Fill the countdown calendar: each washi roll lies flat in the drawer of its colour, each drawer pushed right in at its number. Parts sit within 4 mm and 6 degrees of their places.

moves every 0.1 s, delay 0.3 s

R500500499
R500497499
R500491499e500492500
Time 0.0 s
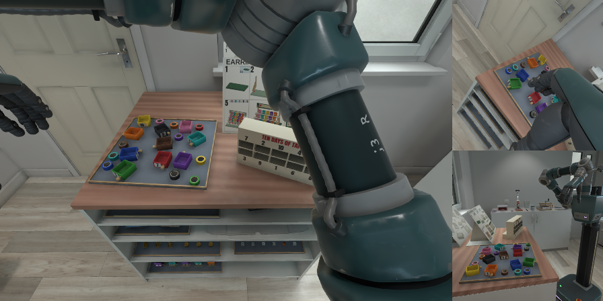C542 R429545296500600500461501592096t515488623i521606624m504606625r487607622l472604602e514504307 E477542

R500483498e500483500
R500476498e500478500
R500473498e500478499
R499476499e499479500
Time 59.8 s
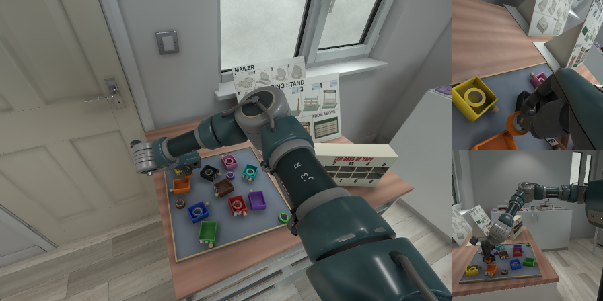C542 R467634367513598515562480576000t515539625i516555625m506544565r490542558l478541553e518552326 E477542

Rt500505498i501494498m500499502
Rr500499502l500499502
hold
R499499499
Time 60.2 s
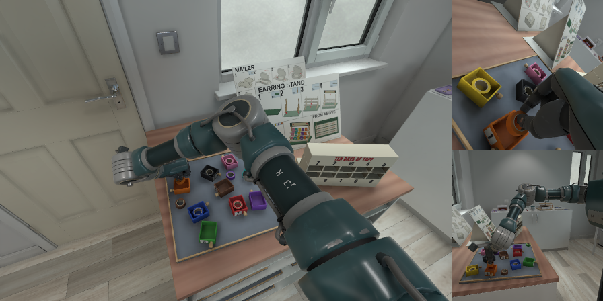C542 R463634361517597517567476570000t516539624i516556625m506545565r490542557l478541552e511555324 E477542

R499499500
R499499500
hold
hold
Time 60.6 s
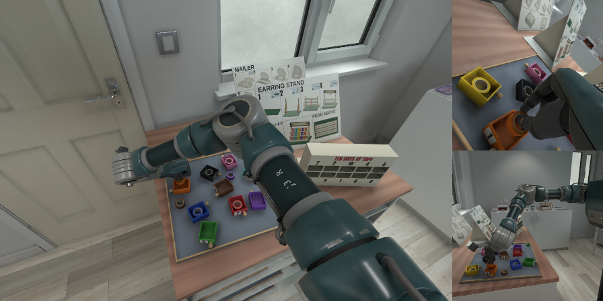C542 R463634361517597517567476570000t515539624i516556626m506544566r490541559l478540554e511555324 E477542

R499504499
R500510498500501500500
R500517498
R501520498t500504499i500496499
R500517497t500501500i500499500
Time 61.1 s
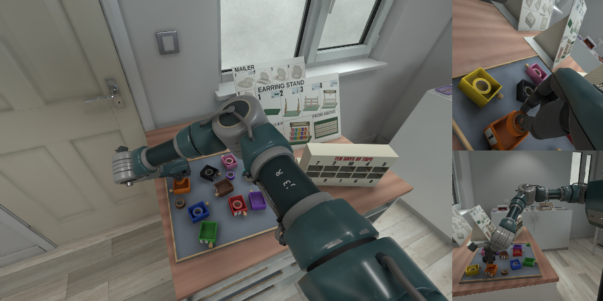C542 R462634362517597517567476570000t515539624i516555626m506544566r490541559l478540554e510555324 E477542

R500510498t500499500i500501500
R500504499t500499500
R500501499t500498500i500502500
Rt500498500i500503500
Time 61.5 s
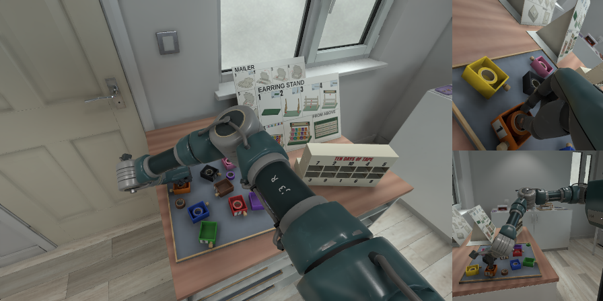C542 R463642361517597517568476569000t515539624i516556626m506544566r490541559l478540554e509560323 E477542

Rt500498500
Rt500498500m500500502r500500502l500500502
Rt500498500m500499503
R500496499t500497500i499502500m500499504r500500503l501499503
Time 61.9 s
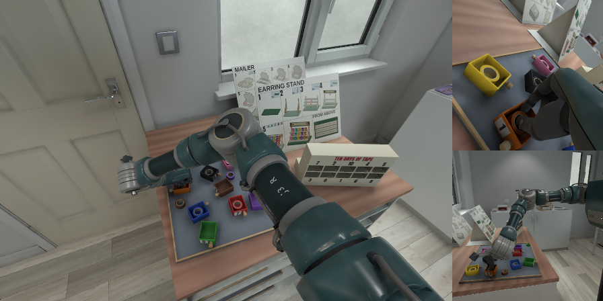C542 R463643361517597517568476570000t515537625i516558626m506544566r490541559l478540554e509561323 E477542

R500492499m500499503l501499503
R500485499m500500502r500500502
R499481498m500500502r500500502
R499481499m500500502l500500501
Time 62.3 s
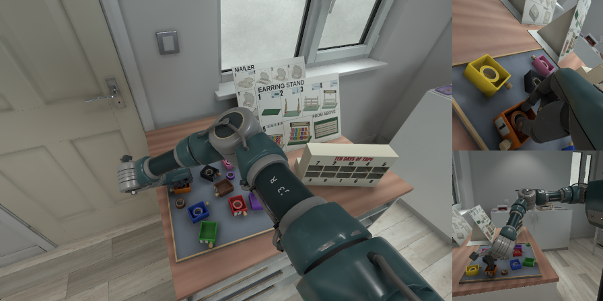C542 R463642361517597517568476570003t515534625i516560626m506543570r490541562l479540557e509561323 E477542

R500485498m500500502r500499502l500500501
R500491499m500501502
hold
hold
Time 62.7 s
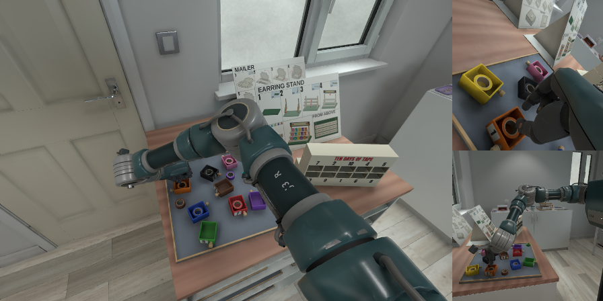C542 R463635361517597517568476570005t515533624i516561626m506543572r490541564l479539559e510556324 E477542

hold
hold
hold
R500500498
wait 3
R501499491498500502500
R503499482495501505500
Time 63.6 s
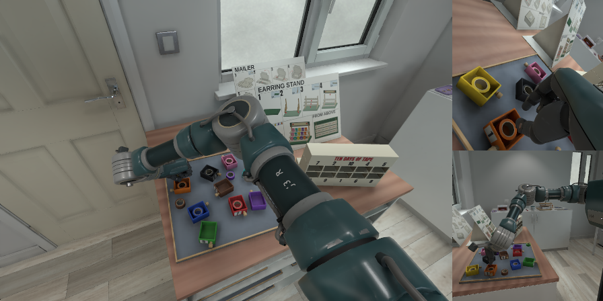C542 R463634361517597517568476570005t515533624i515561626m506544574r491540566l479539559e510555324 E477542

R505498472492501508500
R505499466490501510500
R504499469491500509500
R503499477493500507500
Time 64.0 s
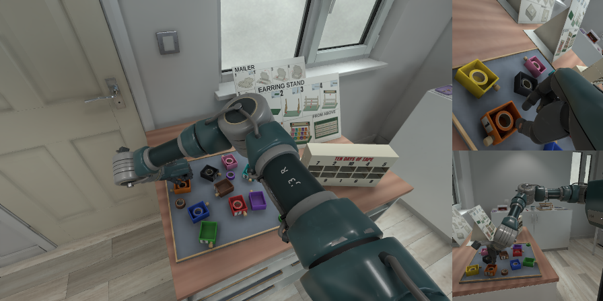C542 R463634356512598512569483570005t515533624i515561626m506544574r491540566l479539559e513554325 E477542

R501499487496500504500
hold
hold
hold
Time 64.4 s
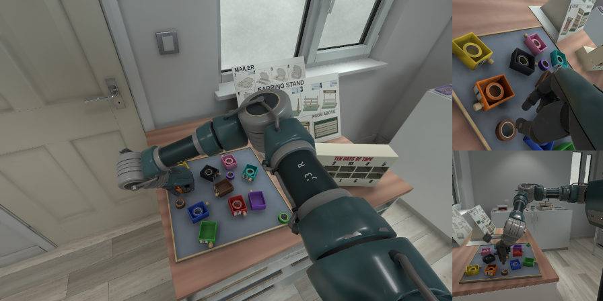C542 R465634345501600500571499571005t515533624i515561626m506544574r491540566l479539559e522553327 E477542

R500503499
R500507499
R499512499
R499517499
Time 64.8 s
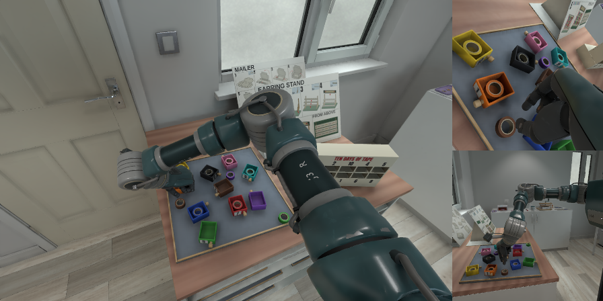C542 R465634344500600500571500571005t515533624i515561626m506544574r491540566l479539559e523553327 E477542

R499520499
R500519499t500503500i500496500
R500514499t500505500i500494500
R500509499t500505500i501494500
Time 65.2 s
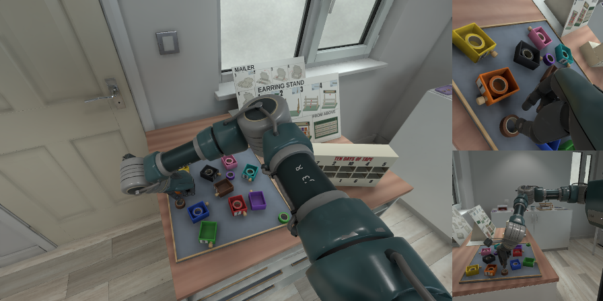C542 R465640344500600500571500571005t515533624i515561626m506544574r491540566l479539559e522556327 E477542

R499504499t500505500i501493500
Rt500505500
Rt500502499
Rt501507497i501493497m500500499r500500499l500500499
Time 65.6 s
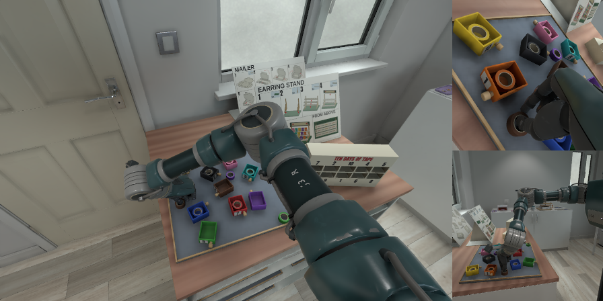C542 R465645345500600500571500571000t515537625i516556626m506544574r491540566l479539559e521560327 E477542

Rt502511495i502489495m500500497r500500497l500500497
Rt502512495i502489495l501500497
Rt501511496m500500497r500500497
Rm500500497r500500497l501501498
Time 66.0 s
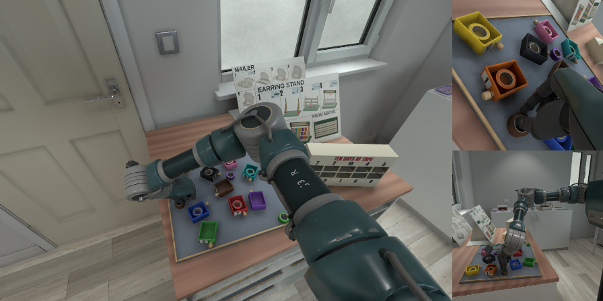C542 R464645345500600500571500571000t515538624i516554626m506544573r491540565l479539559e521560327 E477542

Rm500500497l500500498
R500496499m500500497r499500497l500500498
R500491499m500500497l500500498
R500483499m500500497r500501497l500501498
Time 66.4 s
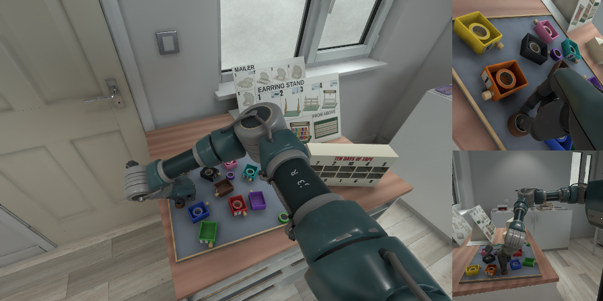C542 R464645344500600500571500571000t515539624i516554625m506544569r491540561l479540555e521560327 E477542

R501477499
R506476501501498499500t502510497m500500497r500501498l500501498
R513480505502495498500
R526488511504491496500
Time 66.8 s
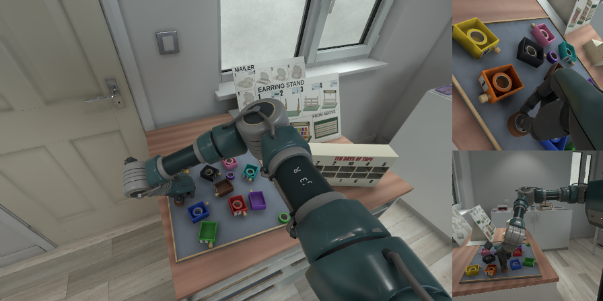C542 R465641345500600500571500571000t515539624i516554625m506544566r490541558l479540553e521558327 E477542

R537495515506487495500m500501499r499502499l500501499
R542499517507486495500
R542499517507486495500
R542500516507485495500
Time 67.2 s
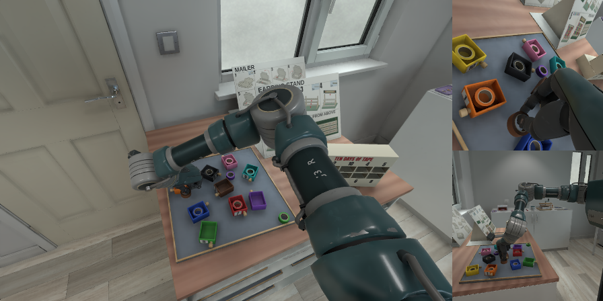C542 R473634348504600504563494577000t515539624i517553625m507544563r490541557l478541551e528551328 E477542

R540500516507485495500
R534500513506488496500
R524499509505492498500
R512499504503496499500e518502497
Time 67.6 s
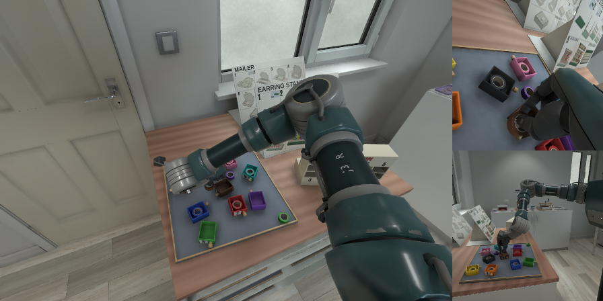C542 R491634356508598515545483588000t515539624i517553625m507545563r490543556l478542550e544547328 E477542

hold
R500500499
hold
hold
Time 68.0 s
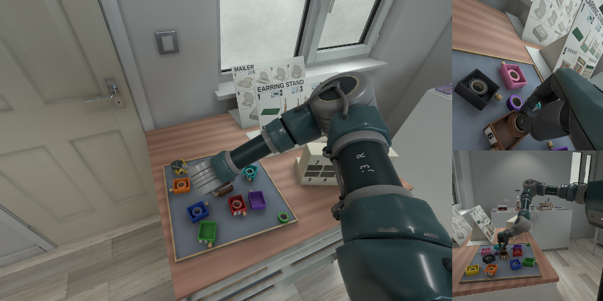C542 R499633360509597522535477591000t515539624i517553625m507545563r490543556l478542550e555545327 E477542

R500504499
R500510499
R499517499
R499520499t501508497i501492497
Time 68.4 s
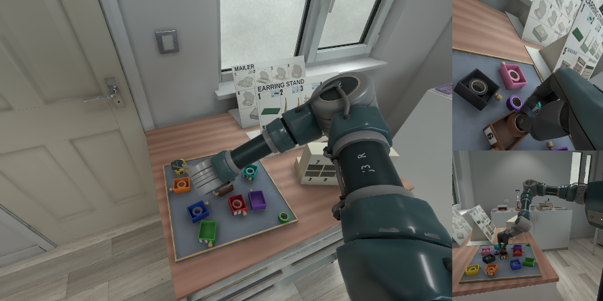C542 R499633361509597522535476591000t515539624i517553625m507545563r490543556l478542550e555545327 E477542

R500516499t500503499i500497499
R500509499t500499500i500501500
R500504499t500499500i500501500
Rt500498500i500502500
